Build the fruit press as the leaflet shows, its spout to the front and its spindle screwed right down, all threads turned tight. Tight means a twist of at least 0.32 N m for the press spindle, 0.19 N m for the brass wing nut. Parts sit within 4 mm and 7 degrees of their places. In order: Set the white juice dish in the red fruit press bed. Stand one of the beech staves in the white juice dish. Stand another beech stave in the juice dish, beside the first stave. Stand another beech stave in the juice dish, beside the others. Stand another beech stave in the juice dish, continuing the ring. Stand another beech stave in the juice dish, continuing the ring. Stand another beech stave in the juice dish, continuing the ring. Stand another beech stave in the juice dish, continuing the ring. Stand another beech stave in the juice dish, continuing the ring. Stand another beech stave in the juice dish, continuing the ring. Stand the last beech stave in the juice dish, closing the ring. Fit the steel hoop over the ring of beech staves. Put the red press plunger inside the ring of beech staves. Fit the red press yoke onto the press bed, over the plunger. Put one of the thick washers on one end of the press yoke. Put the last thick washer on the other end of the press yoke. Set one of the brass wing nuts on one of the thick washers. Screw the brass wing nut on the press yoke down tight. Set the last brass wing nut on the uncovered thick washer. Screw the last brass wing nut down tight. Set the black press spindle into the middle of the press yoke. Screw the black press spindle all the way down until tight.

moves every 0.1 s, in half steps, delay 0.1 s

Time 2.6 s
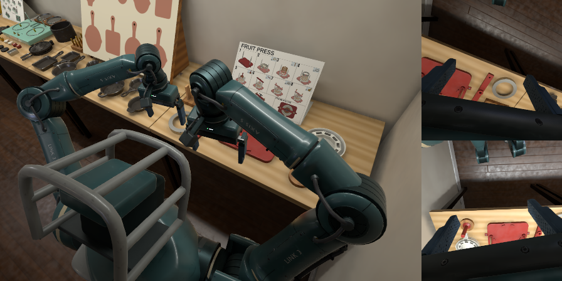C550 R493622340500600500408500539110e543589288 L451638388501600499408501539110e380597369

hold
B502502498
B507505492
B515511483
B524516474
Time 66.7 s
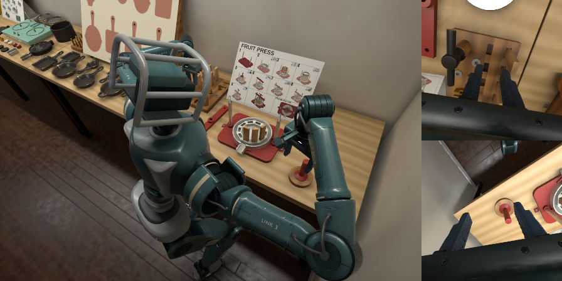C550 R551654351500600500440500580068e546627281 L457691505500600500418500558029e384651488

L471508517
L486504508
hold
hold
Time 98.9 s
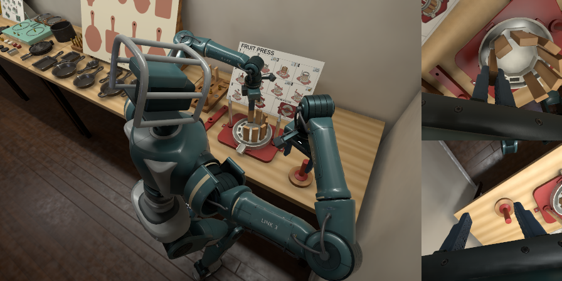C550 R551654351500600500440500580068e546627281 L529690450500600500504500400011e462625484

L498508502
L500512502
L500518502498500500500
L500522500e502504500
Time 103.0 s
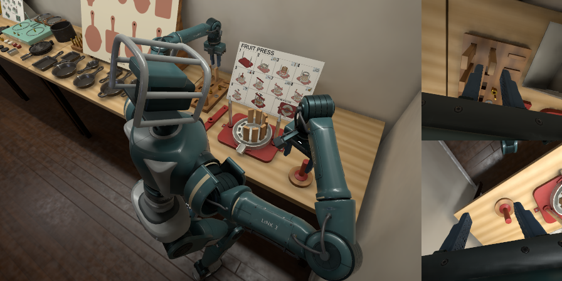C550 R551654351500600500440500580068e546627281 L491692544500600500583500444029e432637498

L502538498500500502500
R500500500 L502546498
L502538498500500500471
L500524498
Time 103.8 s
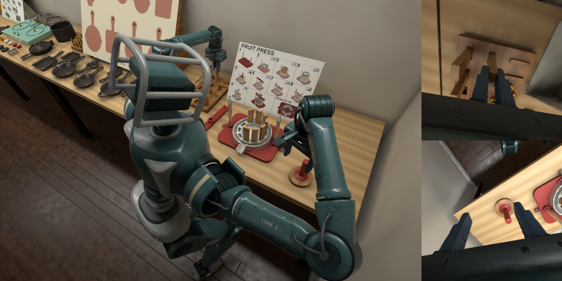C550 R551654351500600500440500580068e546627281 L491701544500600500583500444011e432640498

L500496500
L500478500
L501456494
L510442469500502500500e491468494
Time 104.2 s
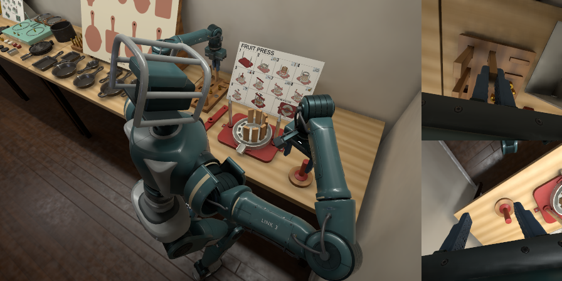C550 R551654351500600500440500580068e546627281 L491697544500600500583500444011e432639498

L519440440500506500500e483462493
L527436415500508500500
L527436403500508500500
L531444392500508500500
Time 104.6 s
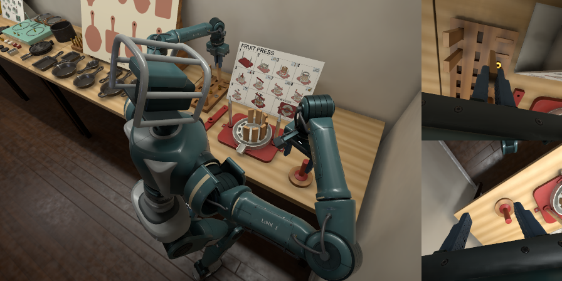C550 R550654351500600500440500580068e546627281 L496684528500600501580500440011e428631496

L534458388498510502500
L537476385498512502500e510474490
L538488381498512500500
L536496376500510500500
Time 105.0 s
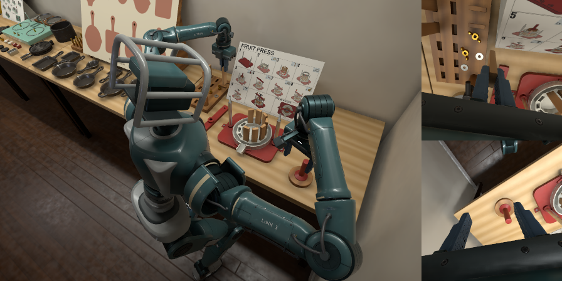C550 R551654351500600500440500580068e546627281 L504677503500600501575501434011e429626494

L536500380498510500500
L538504381498510500500
L537506383498510500500e546478482
L531514396500510500500e546480482
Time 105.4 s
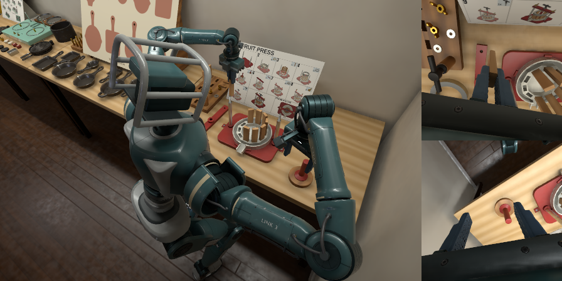C550 R550654351500600500440500580068e546627281 L511678478499600500570501428011e437622492

L526518411500508500500e544488483
L524526421498508500500e543494485
L524530423498508500500
L523534427498506500500
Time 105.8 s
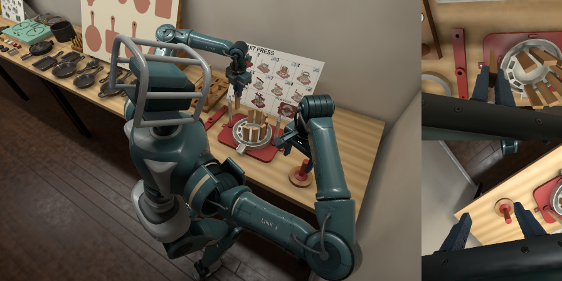C550 R551654351500600500440500580068e546627281 L516683461499600500565501424011e447620488

L522534431500506498500
L518530442500506498500
L512522455
L506512477498502500500
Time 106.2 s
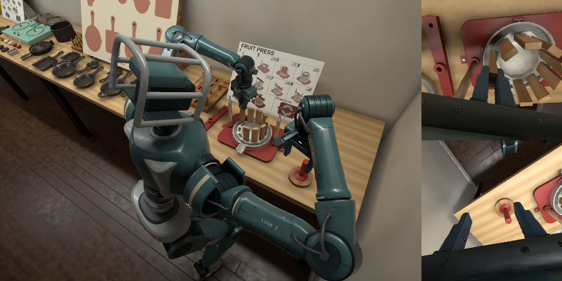C550 R551654351500600500440500580068e546627281 L520689448500600501563501422011e456621485

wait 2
L500500500
hold
L500502500
L500504502
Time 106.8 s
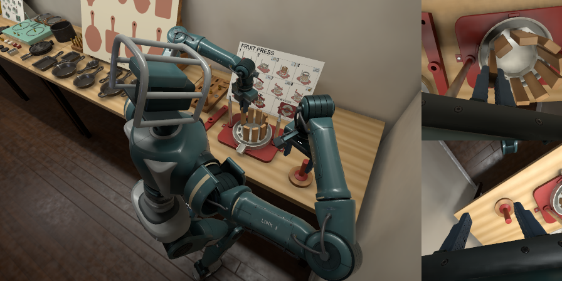C550 R551654351500600500440500580068e546627281 L520690447500600500562500422011e456621485

L502508502
L502512502
L500516502500500498500
L498522502
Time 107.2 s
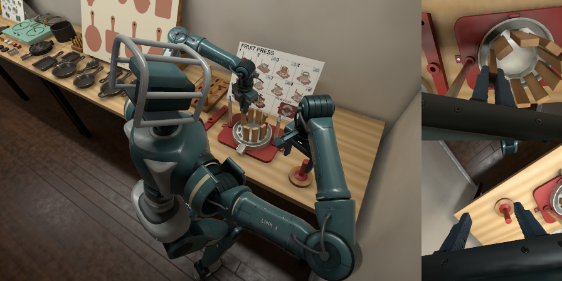C550 R551654351500600500440500580068e546627281 L520692447500600500562500422011e457622485

L500524500
L500522500
L500512500
hold
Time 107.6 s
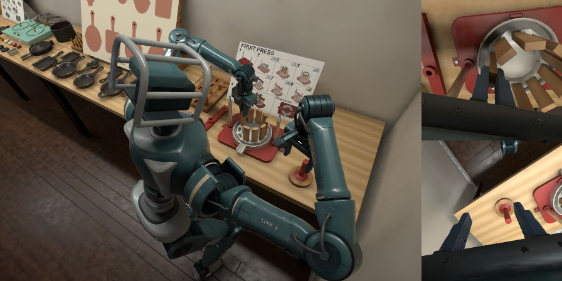C550 R551654351500600500440500580068e546627281 L520697448500600500562500422011e457624486

hold
L500500500500500500515
hold
hold
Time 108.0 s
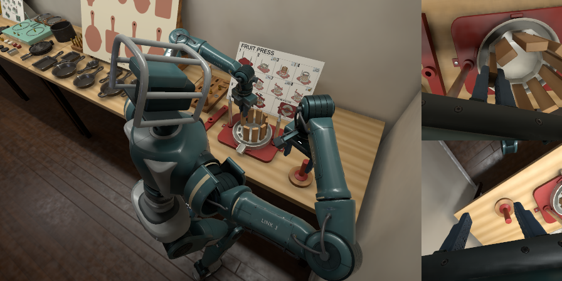C550 R551654351500600500440500580068e546627281 L520697448501600500562500422021e457624486

hold
L500488500
L500468500
L490456521500498500500
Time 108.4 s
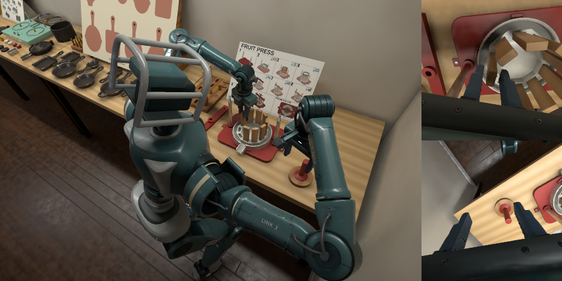C550 R551654351500600500440500580068e546627281 L520695448501600500562500422026e457623485

L474460552500496500500
L459470582500492500500e428496528
L450480599500490500500e417502530
L447486604500490502500
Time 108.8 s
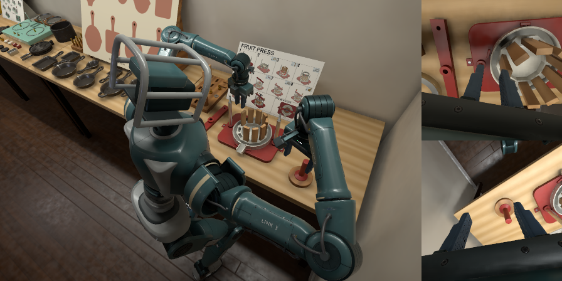C550 R550654351500600500440500580068e546627281 L513687463501600500566499425026e443622490

L446492608500490502500
L446494608500490500500
L444498610502490500500
L444500610502490502500
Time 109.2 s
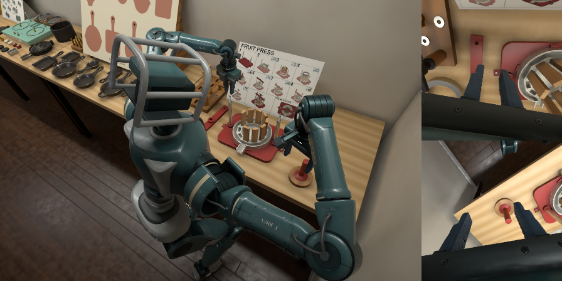C550 R551654351500600500440500580068e546627281 L503685483501600499571499429026e426627495

L447500606502490502500e446518505
L446502608500490502500e449518503
L447502606500490500500e459518503
L450506601502490500503
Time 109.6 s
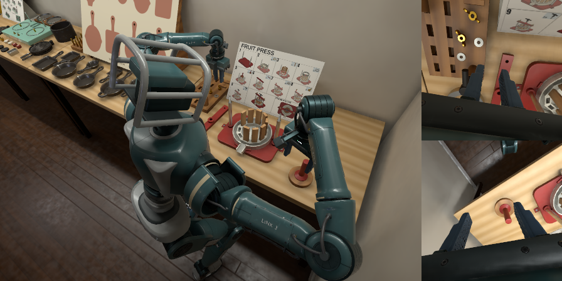C550 R551654351500600500440500580068e546627281 L491685505500600499576499435026e415632496

L456510588502492500500
L462514577502492502500
L465516571500492502500
L465518569500494500500
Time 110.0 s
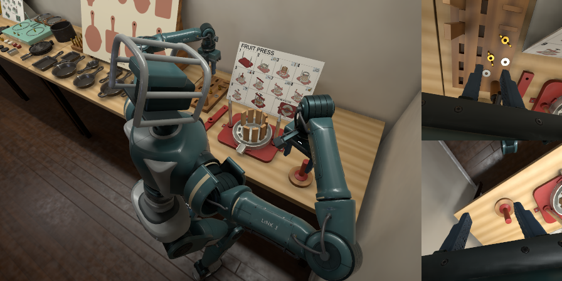C550 R550654351500600500440500580068e546627281 L482688523500600500580500440029e412635497

L465520571502494500500
L469518561502494500500
L475514548
L484510532500498500500
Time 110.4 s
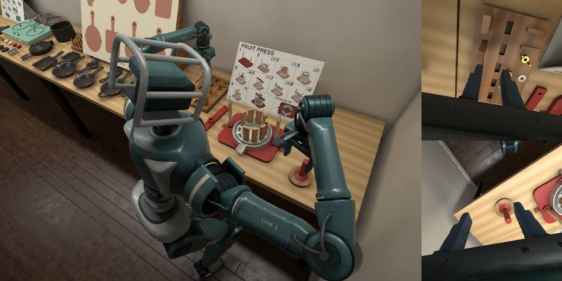C550 R551654351500600500440500580068e546627281 L475692537500600500582500443029e412638497

hold
hold
hold
L500500500
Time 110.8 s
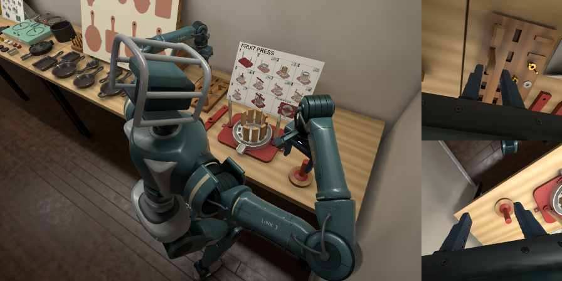C550 R551654351500600500440500580068e546627281 L474693540500600500583500444029e412638497

L500510500
L500526500502498500500e500500500
L500538502
L500538500
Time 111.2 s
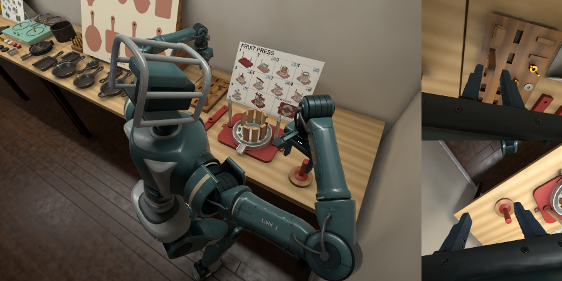C550 R550654351500600500440500580068e546627281 L474697540500600501583501444029e412638497

L500530500500500500471
hold
hold
hold
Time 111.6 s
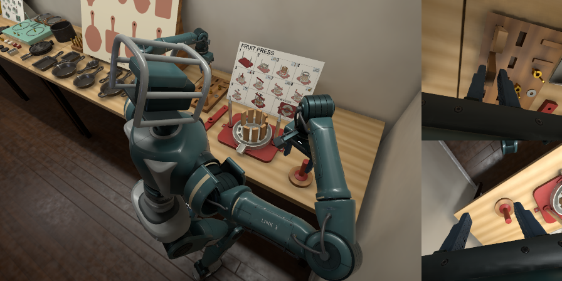C550 R551654351500600500440500580068e546627281 L474701540500600501583501444012e412639498

hold
hold
L500488500
L500468500
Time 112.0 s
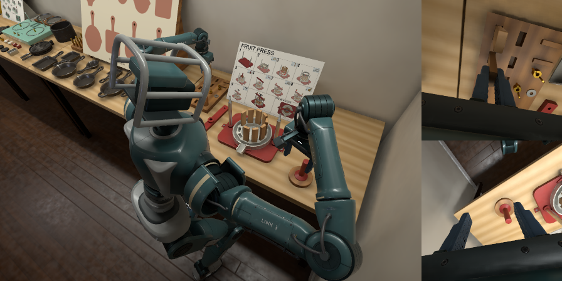C550 R551654351500600500440500580068e546627281 L474699540500600500583501444011e412639498

L508448491500508500500
L518434477500522500500
L531422461500536500500
L539412450500544500500
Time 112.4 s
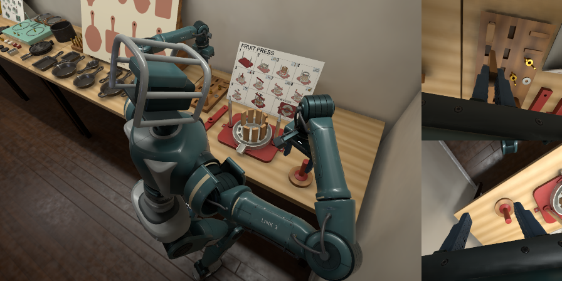C550 R550654351500600500440500580068e546627281 L477687536500600501574500433011e413635497

L545406443500550500500
L547402441500554500500e530454489
L546408437498556502500
L549416430498562502500
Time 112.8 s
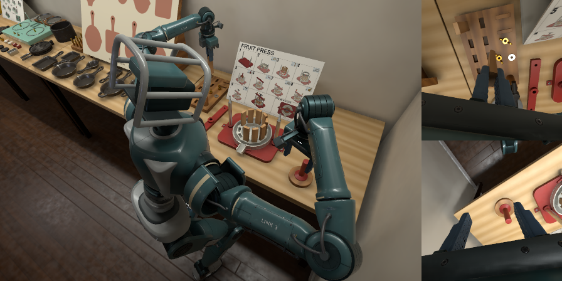C550 R550654351500600500440500580068e546627281 L487667523500600501543501410011e418627495

L551436422500568500500
L552460416500572500500
L549480409500576502500
L547494409498576502500e530482491
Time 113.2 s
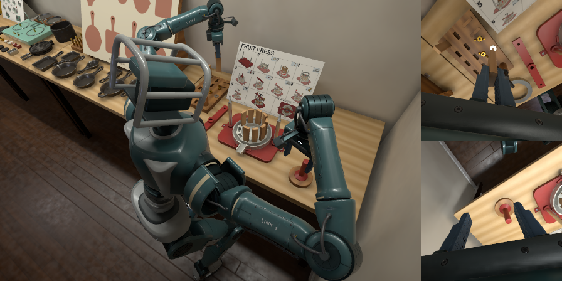C550 R551654351500600500440500580068e546627281 L499657503500600501485501401011e426622493

L541498408498576500500
L535500405498574500500
L532502402498574500500
L528500399498576500500
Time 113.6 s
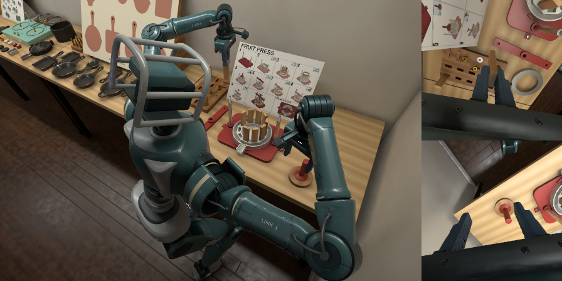C550 R550654351500600500440500580068e546627281 L505657485500600500440501420011e432619491

L524498399500576500500
L523500396500578500500
L522502398500576502500e544486483
L520500398498576502500e546486480
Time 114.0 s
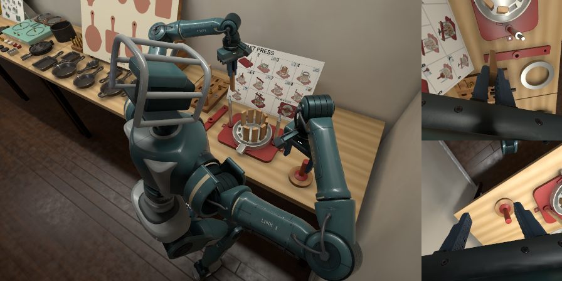C550 R551654351500600500440500580068e546627281 L510657464500600500407500464011e440617489

L520506400498574500500e551492479
L519522406498570500500e554502481
L518540420500560500500
L512556443500542500500
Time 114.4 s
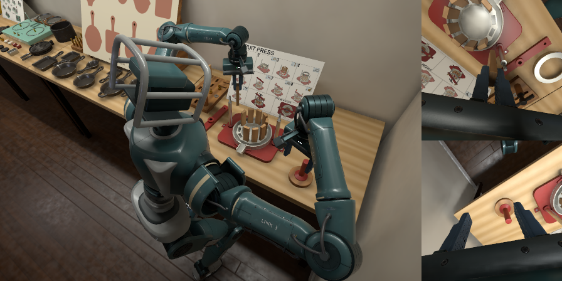C550 R551654351500600500440500580068e546627281 L514661444500600500401500514011e451617485

L506568465498526500500
L503576484498512500500
L501578494500506500500
L500580500e508528510
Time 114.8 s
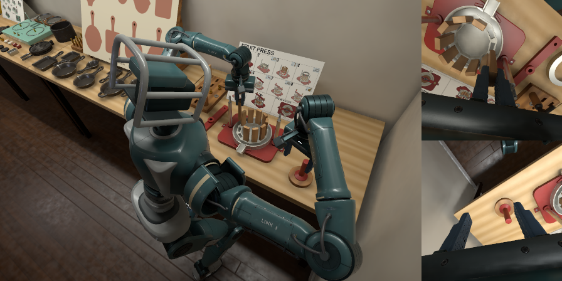C550 R550654351500600500440500580068e546627281 L515677439500600499404500526011e456624486

L500572500
L500558500
L500536500
hold
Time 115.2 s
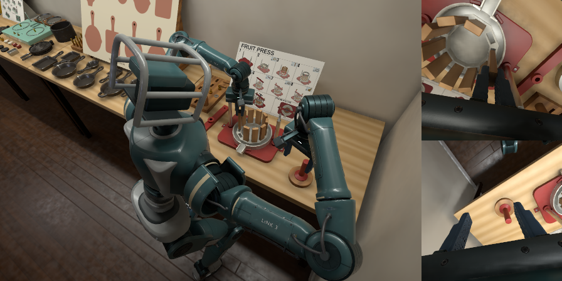C550 R551654351500600500440500580068e546627281 L515689439500600500404500526011e457628488

L500502500
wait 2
L500502502
L500504502
L500508502498500502500
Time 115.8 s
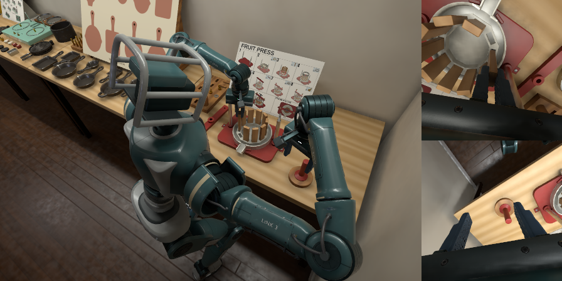C550 R550654351500600500440500580068e546627281 L515690440500600500404500526011e457629488

L500510502
L500518502
L498522500
L498526500
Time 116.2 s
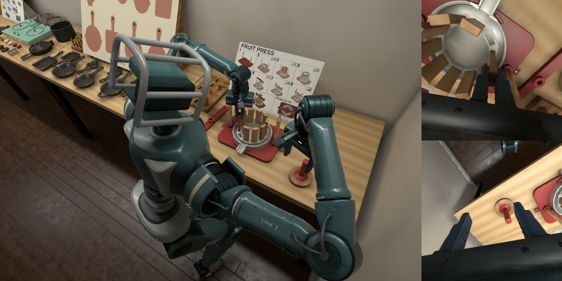C550 R550654351500600500440500580068e546627281 L515693440500600498404500526011e457631488

L500524500
L500514500
L500504500
hold
hold
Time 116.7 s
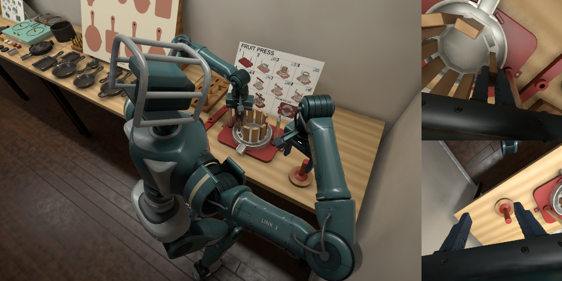C550 R550654351500600500440500580068e546627281 L515696440500600499404500526011e458632489

L500504500500500500515
hold
hold
hold
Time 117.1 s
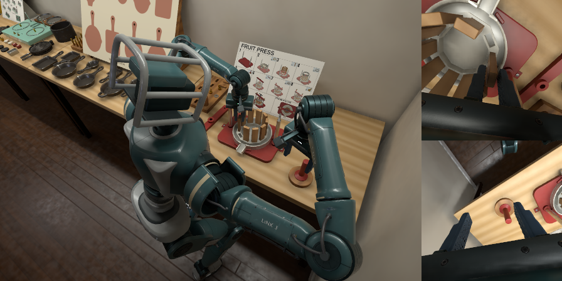C550 R551654351500600500440500580068e546627281 L515697440500600499404500526026e458632489

hold
hold
L500488500
L500468500
L509458520500490500500
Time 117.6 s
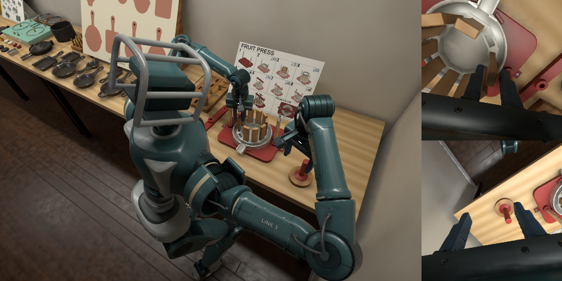C550 R551654351500600500440500580068e546627281 L515694440500600499404500526026e457631489

L521464551500472500500
L534478581500454500500e481494507
L541492599500442500500e487496504
L544498607502436500500
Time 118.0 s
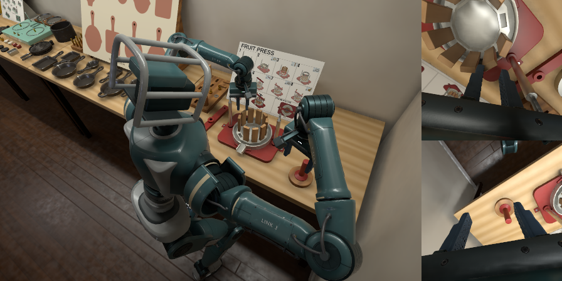C550 R550654351500600500440500580068e546627281 L522689457500600498400500491026e454630489

L542500615502432498500
L536502618502430498500
L526502618502428500500
L514500616502426500500
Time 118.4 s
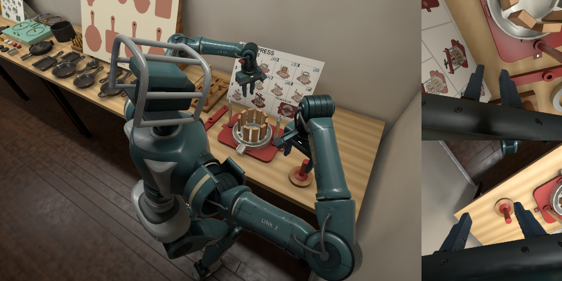C550 R550654351500600500440500580068e546627281 L529689479500600499414500449026e454632490

L502500614502424498500
L488500614502422498500
L473500605502424498500e482500509
L456502598502426500500e470498511
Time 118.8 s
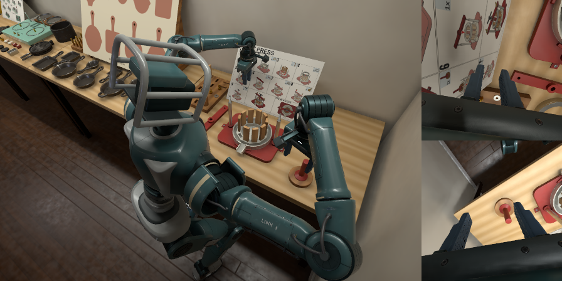C550 R551654351500600500440500580068e546627281 L527689502500600500454500411026e452633492

L438500595500426500500
L425500590500426500500
L417500587502426500500
L414500584502426500500
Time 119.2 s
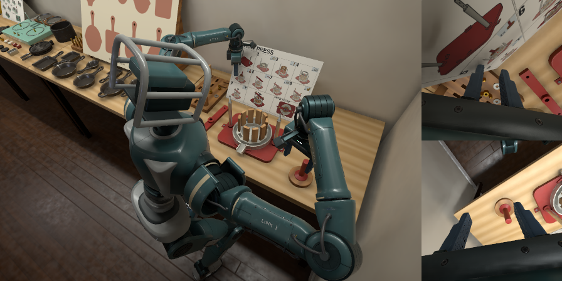C550 R551654351500600500440500580068e546627281 L512689521500600500507500400026e441634495

L414500582502428500500
L414500582500428500500
L412500584500426500500
L417500579500430500503e471504505
